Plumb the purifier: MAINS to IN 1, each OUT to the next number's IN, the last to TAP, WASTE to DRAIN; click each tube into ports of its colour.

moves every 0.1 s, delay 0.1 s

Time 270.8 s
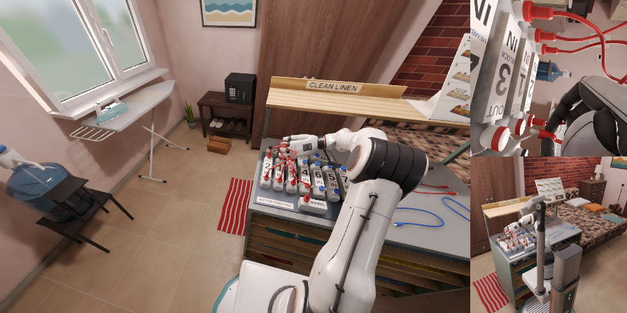C544 R563645414453553571415493449000t524551654i526579656m509564589r486560580l469559572e577562306 E514543

R499505498502500497500
R499506498
R500505499
R500505499
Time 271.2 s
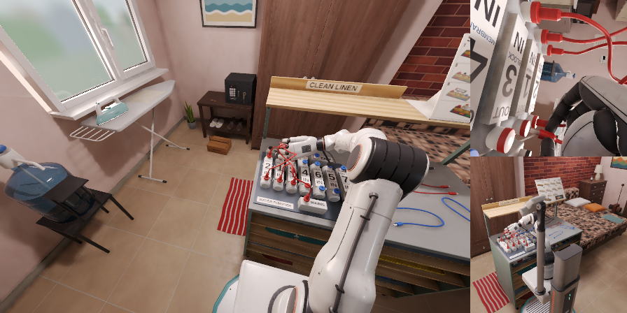C544 R563647413454553571414496448000t524551654i526579656m509564589r486560580l469559572e577561306 E514543

R500504499
R501502498
R501501498
R502501498
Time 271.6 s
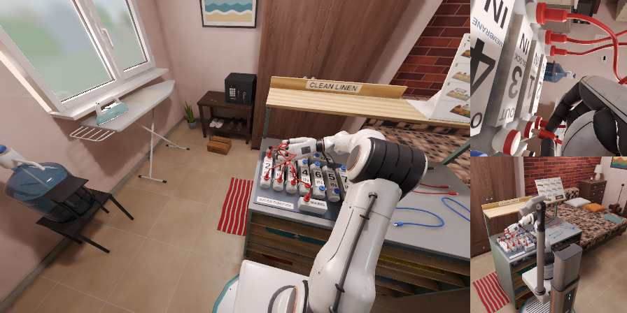C544 R563648413454553571414496448000t524552654i526579656m509564589r486560580l469559572e577562307 E514543

R502501498
R502501497
R502502497
hold
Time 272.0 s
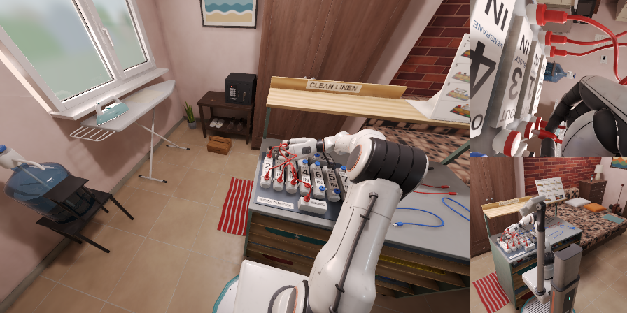C544 R563649413454553572414496448000t524552654i526580656m509564589r486560580l469559572e577562306 E514543

hold
R503502497
R503503496t504522488i504478486r500501499
R503503495t504521489i504479487
